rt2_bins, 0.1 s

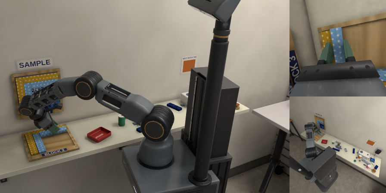R 452 -379 925, -54 -22 -81, -20 97 -13, 30. Base. Camera 434 944 1697, -29 -86 -42, -95 30 4

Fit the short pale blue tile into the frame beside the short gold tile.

0 128 128 127 128 128 128 184 128 128 128
